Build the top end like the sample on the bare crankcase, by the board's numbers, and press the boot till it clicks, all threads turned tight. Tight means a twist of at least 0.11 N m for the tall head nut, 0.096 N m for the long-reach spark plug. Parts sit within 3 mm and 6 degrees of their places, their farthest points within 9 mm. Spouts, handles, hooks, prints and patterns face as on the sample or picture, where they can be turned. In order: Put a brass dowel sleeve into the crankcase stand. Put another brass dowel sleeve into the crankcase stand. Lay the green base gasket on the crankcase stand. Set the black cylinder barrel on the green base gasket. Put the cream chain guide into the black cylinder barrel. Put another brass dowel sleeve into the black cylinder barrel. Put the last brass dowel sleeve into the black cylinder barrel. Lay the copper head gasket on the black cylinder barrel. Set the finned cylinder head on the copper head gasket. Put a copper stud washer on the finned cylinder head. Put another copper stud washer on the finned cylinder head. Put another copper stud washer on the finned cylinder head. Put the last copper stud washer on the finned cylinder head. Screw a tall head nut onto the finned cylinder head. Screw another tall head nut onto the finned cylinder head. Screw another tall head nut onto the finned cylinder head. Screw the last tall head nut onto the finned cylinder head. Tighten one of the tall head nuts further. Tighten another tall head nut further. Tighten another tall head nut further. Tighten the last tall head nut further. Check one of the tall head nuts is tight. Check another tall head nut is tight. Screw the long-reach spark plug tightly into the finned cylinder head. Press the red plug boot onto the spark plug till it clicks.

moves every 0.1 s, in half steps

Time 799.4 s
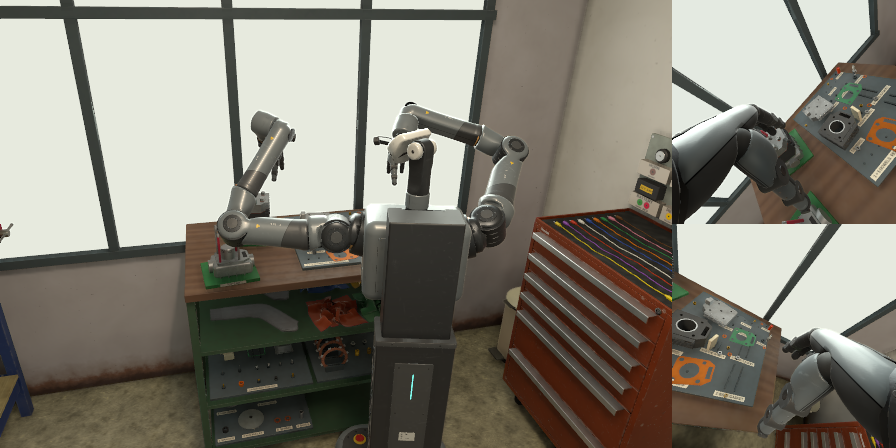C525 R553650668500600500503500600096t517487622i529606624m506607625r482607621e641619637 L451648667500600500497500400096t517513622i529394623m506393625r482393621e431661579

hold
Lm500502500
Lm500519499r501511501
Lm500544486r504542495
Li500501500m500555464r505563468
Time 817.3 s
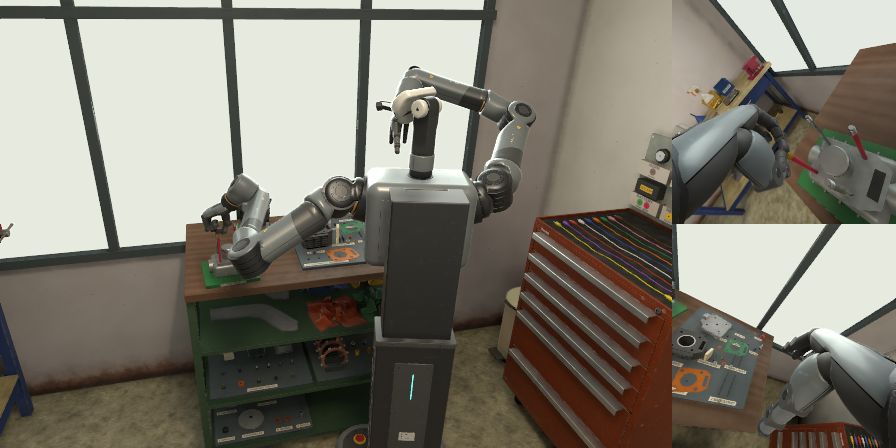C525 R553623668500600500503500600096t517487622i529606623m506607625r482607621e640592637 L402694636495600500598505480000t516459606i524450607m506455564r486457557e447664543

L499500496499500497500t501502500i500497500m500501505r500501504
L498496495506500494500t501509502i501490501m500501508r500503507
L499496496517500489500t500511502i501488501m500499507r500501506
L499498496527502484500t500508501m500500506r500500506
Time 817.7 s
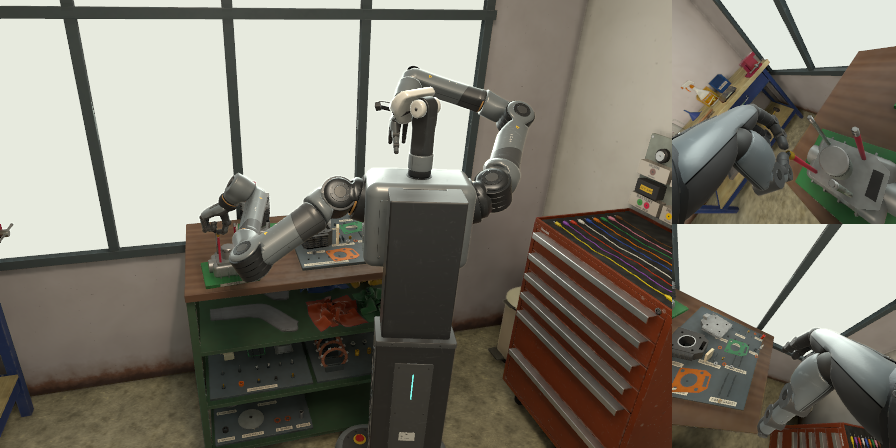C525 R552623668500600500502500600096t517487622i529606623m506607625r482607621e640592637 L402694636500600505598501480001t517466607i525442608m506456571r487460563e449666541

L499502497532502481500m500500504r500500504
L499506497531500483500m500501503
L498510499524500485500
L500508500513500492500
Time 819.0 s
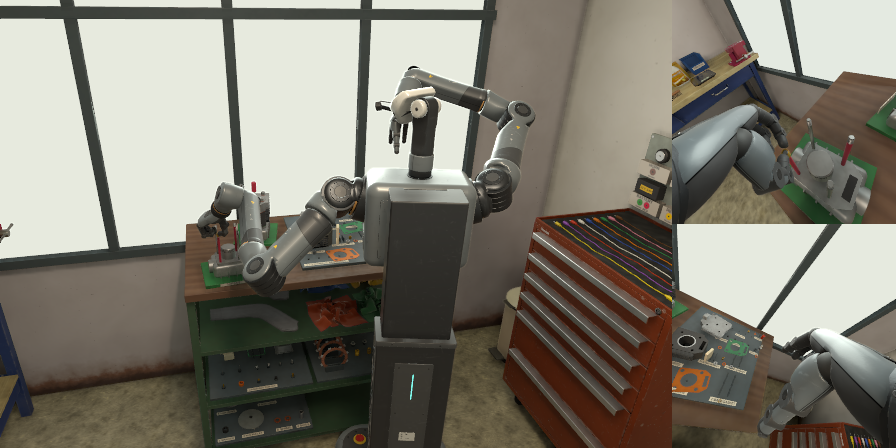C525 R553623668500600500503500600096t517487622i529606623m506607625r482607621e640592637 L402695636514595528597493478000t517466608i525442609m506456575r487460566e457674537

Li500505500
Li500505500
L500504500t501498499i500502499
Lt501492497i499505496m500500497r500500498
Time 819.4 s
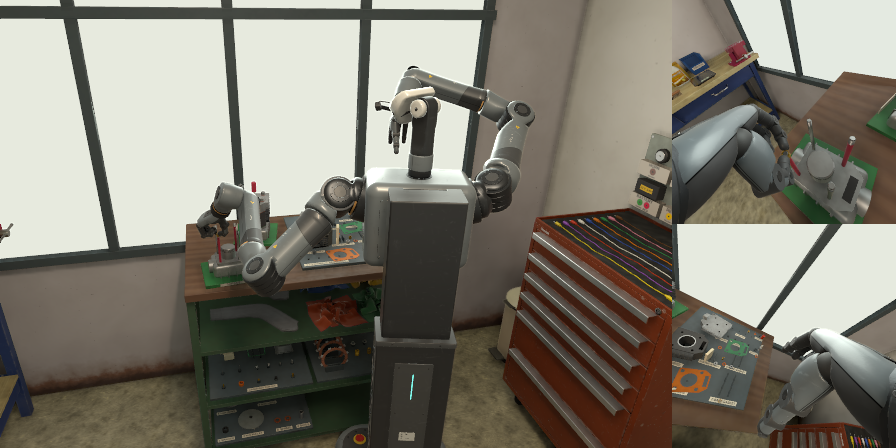C525 R553623668500600500502500600096t517487622i529606623m506607625r482607621e640592637 L402695636513595528597493478001t517468607i525446609m506456575r487460566e457674537

L503504499t502487495i499509494r500500497
L503506499t502485493i499512491m500500497
L500508500t503484492i499514490m500500497r500500497
L500512500m500500497r500500497
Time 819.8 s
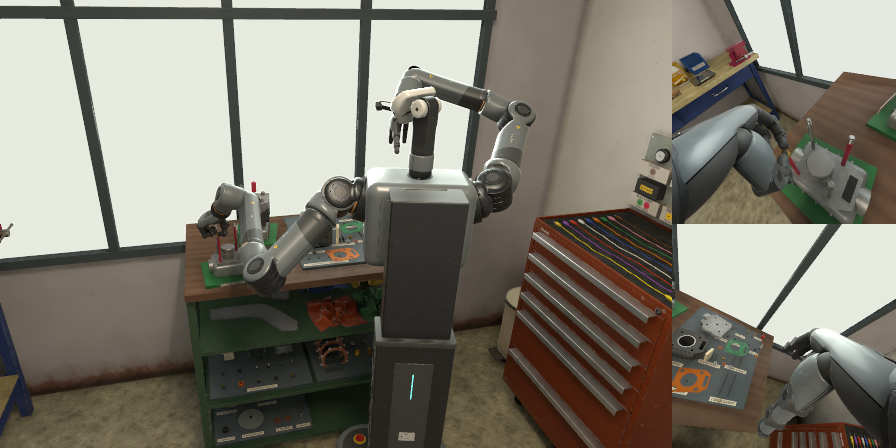C525 R553623668500600500503500600096t517487622i529606623m506607625r482607621e640592637 L402696636513595529597493478000t517466607i525445609m506456571r487460563e457674537

L500516500m500500497
L500520500m500500497r500500497e504498495
L500522500
L500524500m500500497r500499497
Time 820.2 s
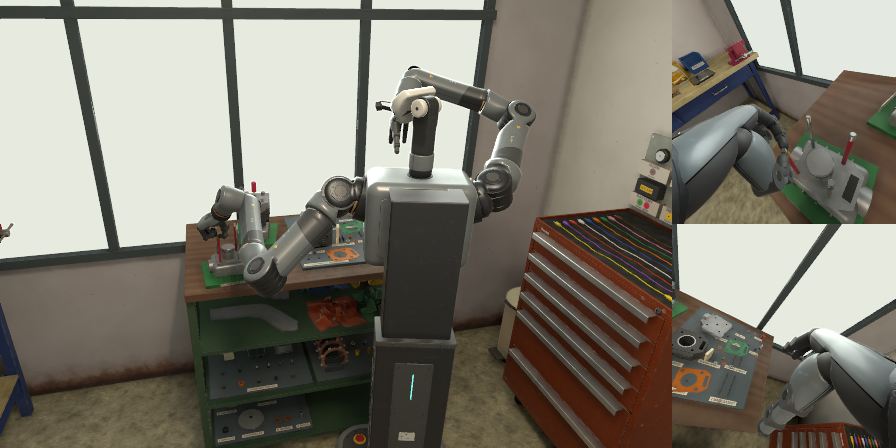C525 R553623668500600500502500600096t517487622i529606623m506607625r482607621e640592637 L402698636513595529597493478000t517466607i525445608m506456567r487460559e457674537

L500526500
L500528500m500500497r500499498
L501528498
L501526498
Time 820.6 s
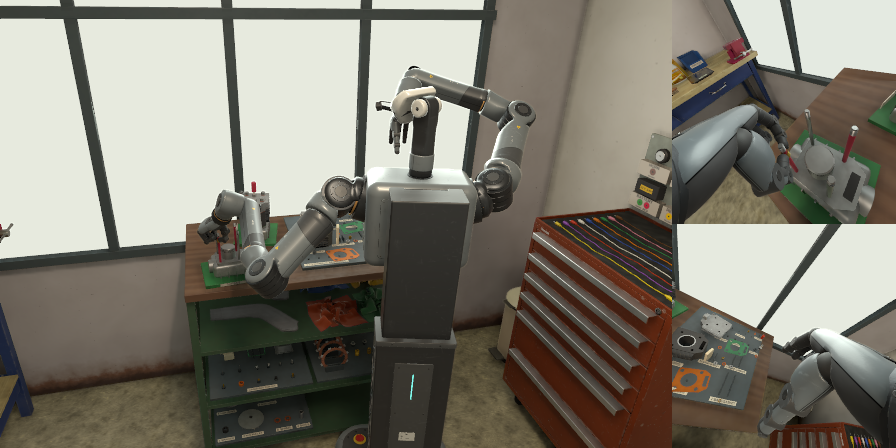C525 R553623668500600500502500600096t517487622i529606623m506607625r482607621e640592637 L402702636513595529597493478000t517466607i525445608m506456564r487458557e459675537

L500520500m500499499r500499499
hold
L501510498
hold
Lt503487494i499513492
L501502498t502490496i499509495
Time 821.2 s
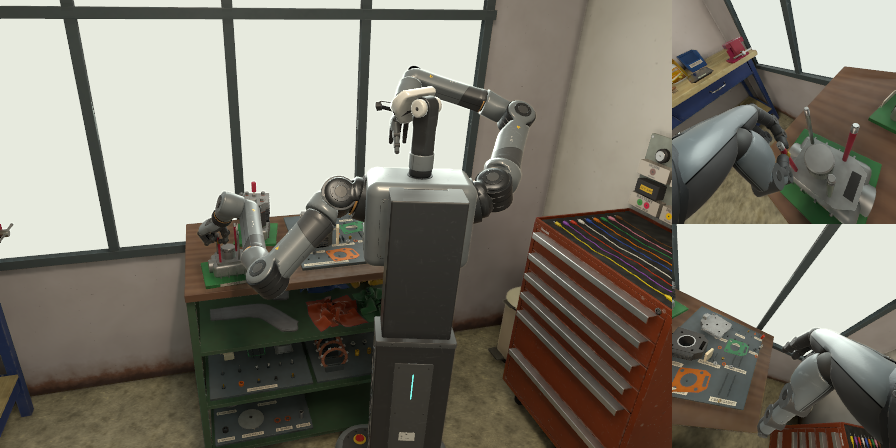C525 R553623668500600500503500600096t517487622i529606623m506607625r482607621e640592637 L402703636513595529597493478000t517466607i525445608m506455564r486457556e459676537

L500496500t502493497i499507496
L500490500t502495498i500506497
L500484500t502497499i500504498
L500484500t501499499i500501499r500500501
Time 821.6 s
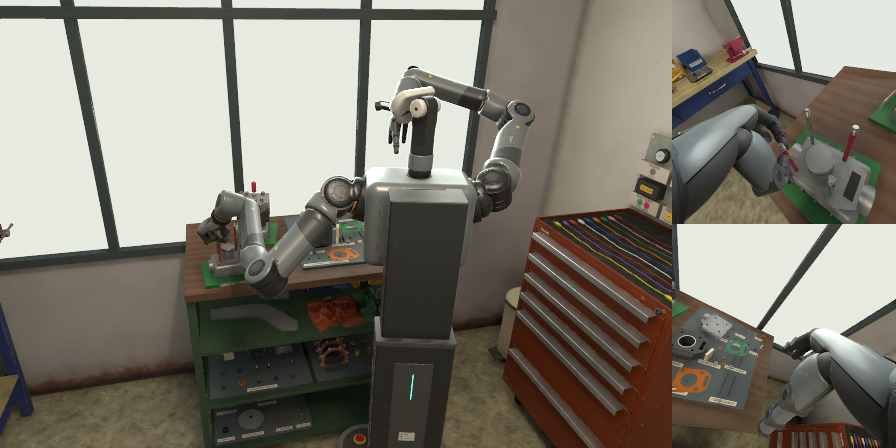C525 R553623668500600500503500600096t517487622i529606623m506607625r482607621e640592637 L402701636514595528597492478000t517467608i525445609m506455564r486457556e458675537

Lm500501502r500501502
L500504500t501497499i500502499m500501504r500501503
L500514500r500501503
L501526498t500498500i500502500m500500503
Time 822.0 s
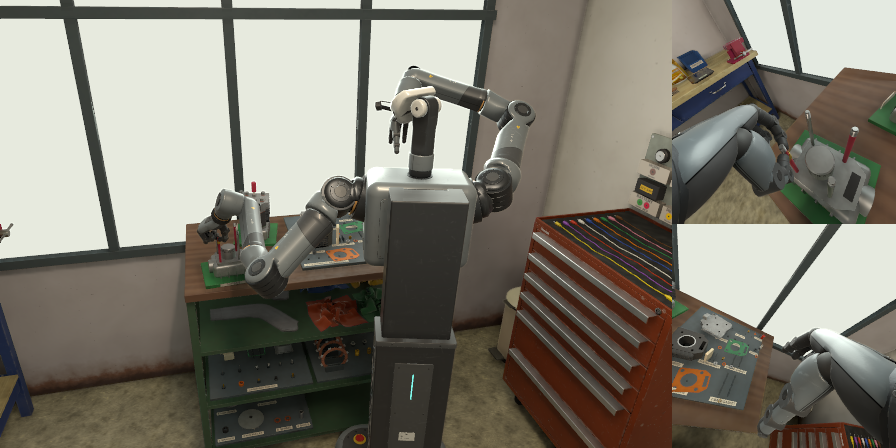C525 R553623668500600500502500600096t517487622i529606623m506607625r482607621e640592637 L402701636513595528597493478000t517466607i525446608m506456566r487458559e459675537

L500538500r500500502
L500550500
L500556500e510508495
L500558500
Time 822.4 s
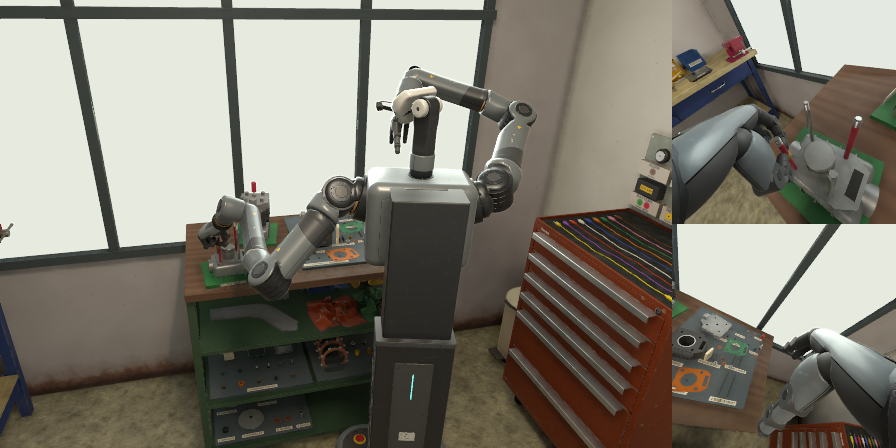C525 R553623668500600500502500600096t517487622i529606623m506607625r482607621e640592637 L402707636513595529597494478000t517465606i525446608m506456568r487458561e460677536

L500556500
L502554501
L502554501
L500556500
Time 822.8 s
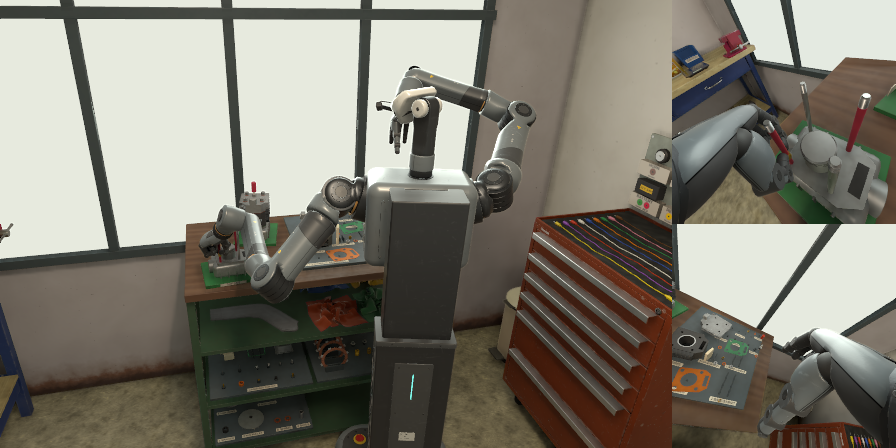C525 R553622668500600500502500600096t517487622i529606623m506607625r482607621e640592637 L402715636513595529597494478000t517465606i525446608m506456568r487458561e462679537

L502554501
L502546501
L502538501
hold
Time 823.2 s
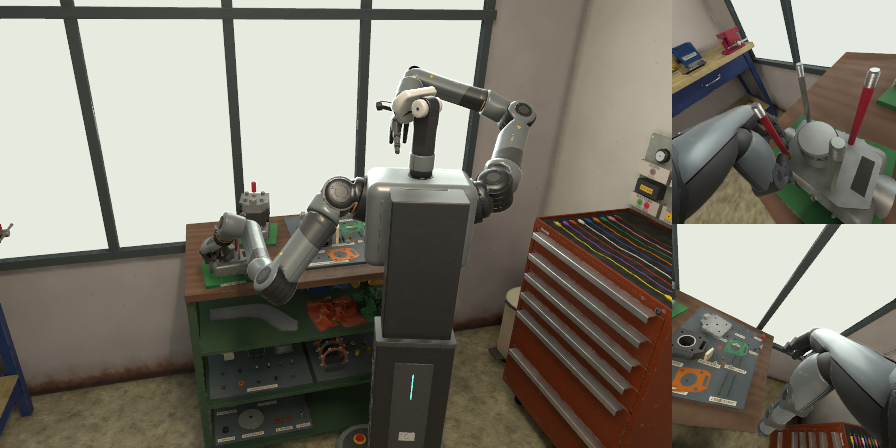C525 R553622668499600500502500600096t517487622i529606623m506607625r482607621e640592637 L402720636512595529597494478000t517466605i525446607m506456568r487458561e464681537

hold
hold
L500512500
L500496500t500499500i500501500
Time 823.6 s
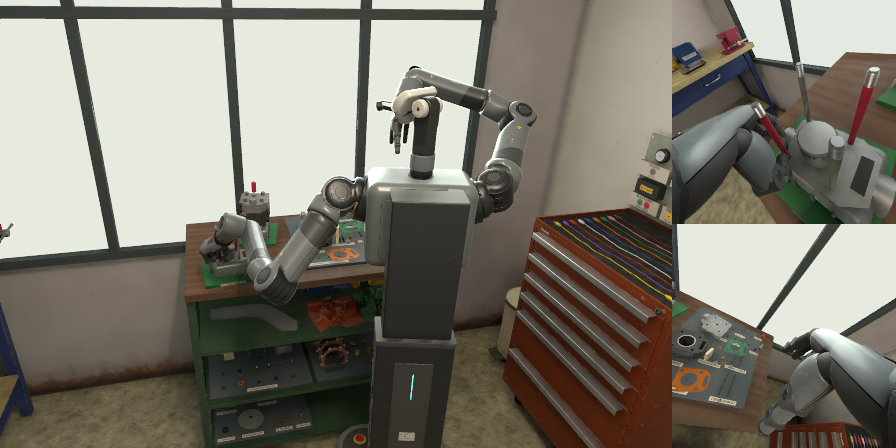C525 R553623668499600500502500600096t517487622i529606623m506607625r482607621e640592637 L402720636513595529597494478000t517465606i525446607m506456568r487458561e463681537

L500488500t500501500i500500499
L502482501t500502499i500498499e493488496
L502474501t500502500i500497500
L503470499t500502499i500497500
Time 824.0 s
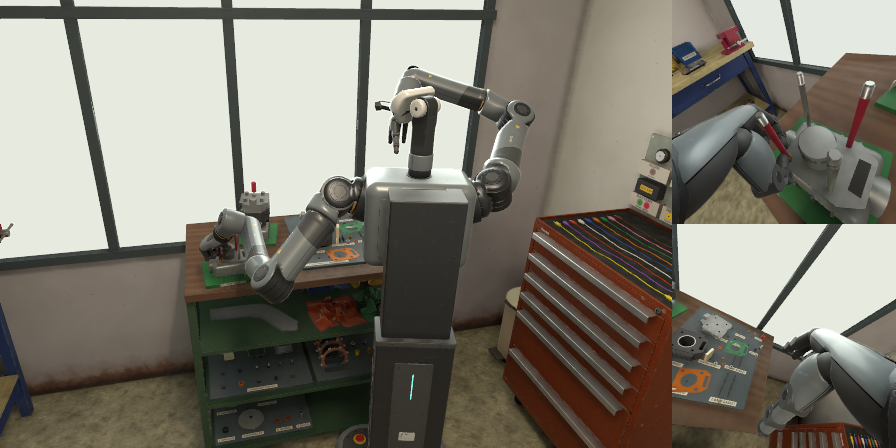C525 R553622668500600500503500600096t517487622i529606623m506607625r482607621e640592637 L402717637514595528597493478001t517467606i525444607m506456568r487458561e462679537

L501468498t501505500i501493500m500500501r500500501
L500462500t501504501i501493501m500500504r500501503
L497438501i500494502m500500505r500501504
L500414500500504500500i500496501m500500504r500501504
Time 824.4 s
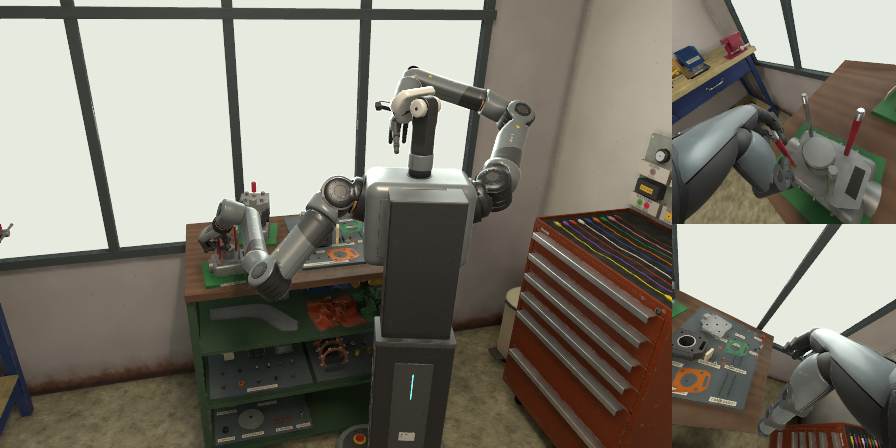C525 R553623668500600500503500600096t517487622i529606623m506607625r482607621e641592637 L402707637513595528597493478009t518471607i525437608m506456572r487459564e460677536

L503410499497518503500t500501501i500498501m500500503
L505418498492536504500
L510430495492550506500r500500501e473452486
L515438493491558508500
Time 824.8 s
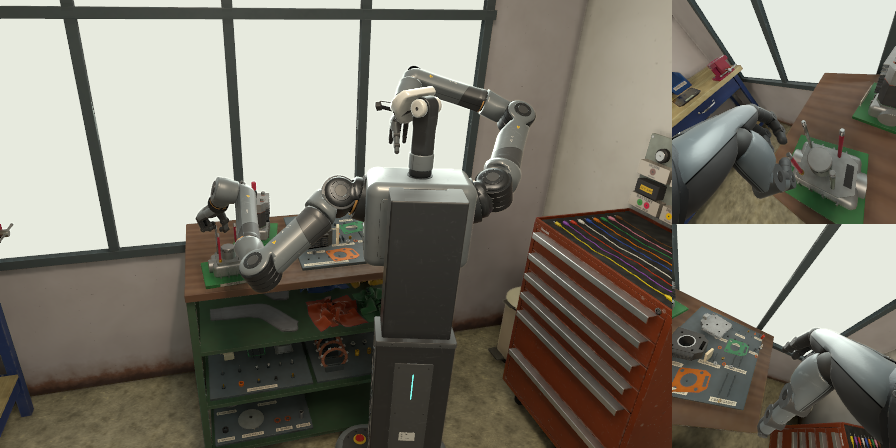C525 R553623668500600500503500600096t517487622i529606623m506607625r482607621e640592637 L403689636516596521590494456010t518472607i526435609m506456575r487460566e454668535

L524444487491562508500
L531448483493562508500
L539456479494562511500e507508498
L544464475496562511500e510518501
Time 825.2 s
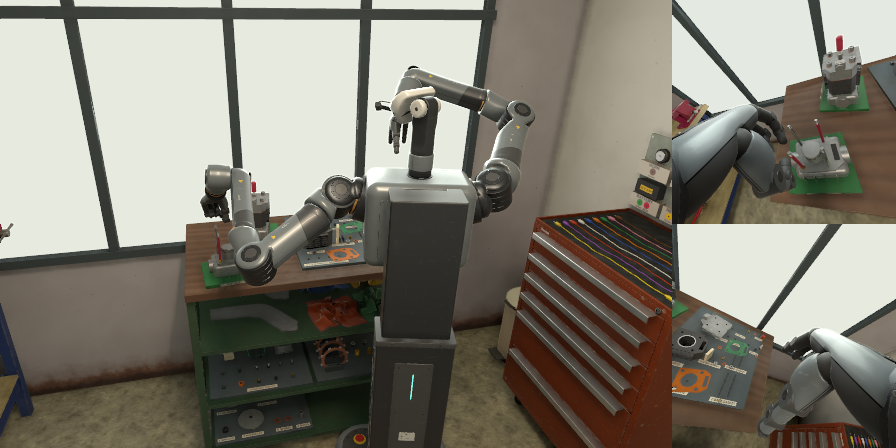C525 R553622668500600500502500600096t517487622i529606623m506607625r482607621e640592637 L410678632516598507561496421010t518472607i526435609m506456575r487460567e453664533

L547472474496562511500
L550476471498562512500
L553478469501562511500
L553482469501560511500
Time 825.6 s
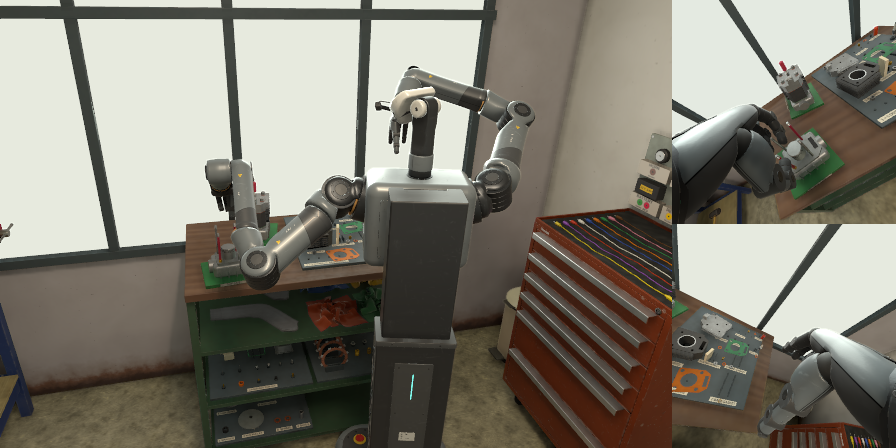C525 R553623668500600500502500600096t517487622i529606623m506607625r482607621e640592637 L419673626509600501525499403010t518472607i526435609m506456575r487460567e456665531

L553482469501560511500
L550484471501556509500
L539488478500538506500
L526494486499520502500
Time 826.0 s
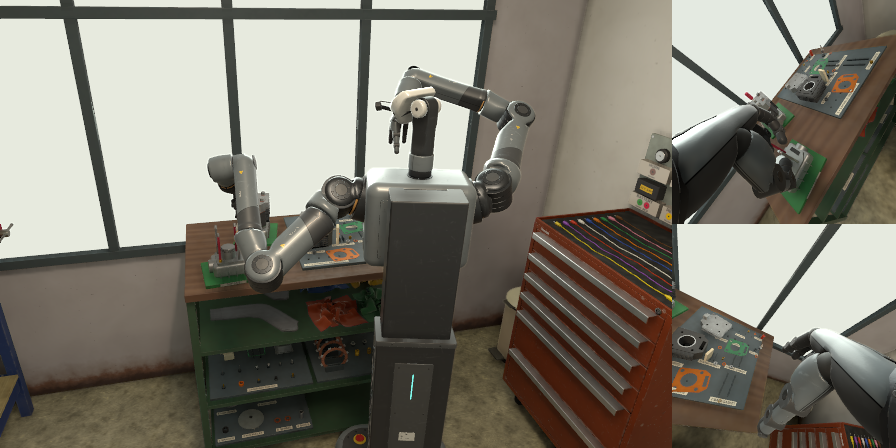C525 R553623668500600500502500600096t517487622i529606623m506607625r482607621e640592637 L430669620500600500481500402010t518472607i526435609m506456575r487460567e458667529

L514498490500508500500
L506498496
hold
L500500500
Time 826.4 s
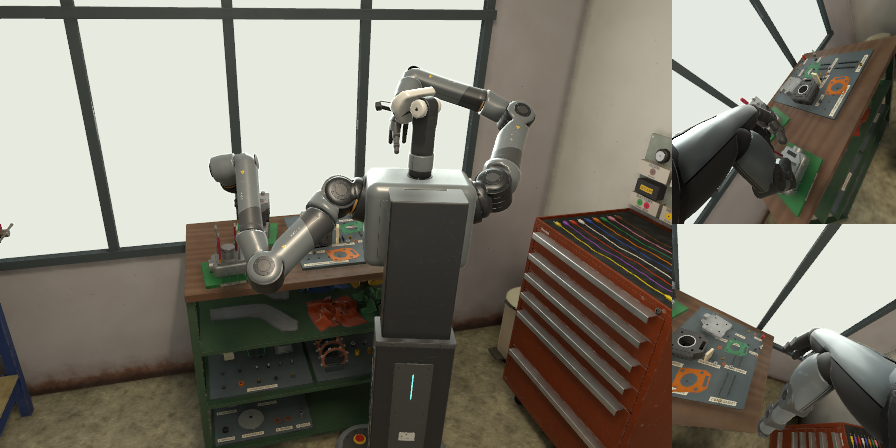C525 R553623668500600500502500600096t517487622i529606623m506607625r482607621e640592637 L432668618500600500478500402010t518472607i526435609m506456575r487460567e459667529

hold
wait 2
Rm500493500r500499500
Rm500467495r502480501
Rm500445474r504448488
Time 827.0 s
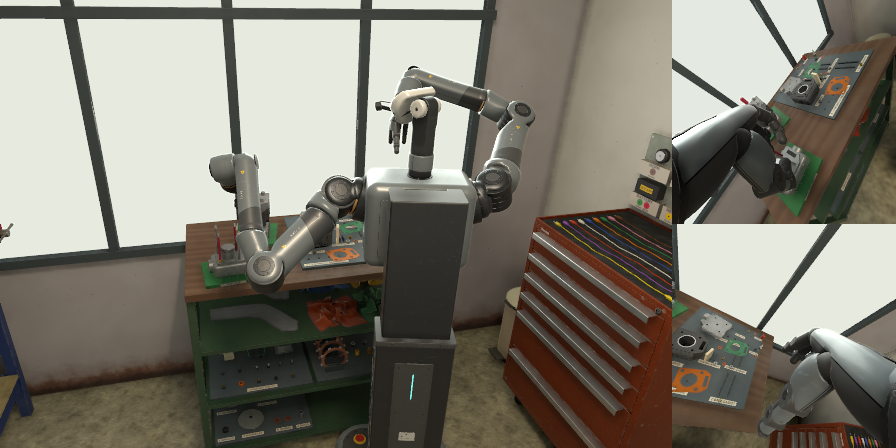C525 R553623668500600500502500600096t517487622i529606623m506595624r483602622e640592637 L432668618500600500478500402010t518472607i526435609m506456575r487460567e459667529

Ri500499500m500449458r505438458
Rm500471461r503458448
Rr501485460
Rm500497492
